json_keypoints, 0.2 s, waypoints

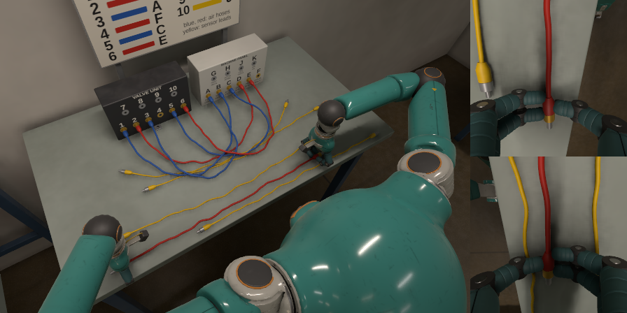R 345 -218 5, 0 -9 -100, 100 2 0, 8, tips 0 -14 129, 12 11 130, -12 12 130. L 337 450 7, 1 8 -100, -100 0 -1, 8, tips 0 14 129, 12 -11 130, -12 -11 130. Base. Camera 15 331 850, 46 -31 -83, -52 -85 3
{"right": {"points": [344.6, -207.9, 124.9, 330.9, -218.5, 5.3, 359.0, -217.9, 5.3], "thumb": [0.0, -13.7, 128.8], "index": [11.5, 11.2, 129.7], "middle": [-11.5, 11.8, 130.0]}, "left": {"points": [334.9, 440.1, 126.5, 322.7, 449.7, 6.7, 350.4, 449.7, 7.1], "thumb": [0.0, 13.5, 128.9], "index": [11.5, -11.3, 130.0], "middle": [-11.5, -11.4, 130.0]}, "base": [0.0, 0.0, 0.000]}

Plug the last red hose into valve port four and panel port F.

{"right": {"points": [354.0, -207.9, 176.4, 345.7, -220.3, 56.9, 365.2, -215.9, 56.7], "thumb": [0.0, -5.7, 123.8], "index": [11.5, 4.2, 126.7], "middle": [-11.5, 5.5, 126.9]}, "left": {"points": [348.1, 426.9, 182.6, 341.1, 437.9, 62.9, 360.6, 433.8, 63.0], "thumb": [0.0, 4.4, 124.1], "index": [11.5, -3.1, 126.2], "middle": [-11.5, -3.3, 127.1]}, "base": [0.4, 0.1, 0.000]}
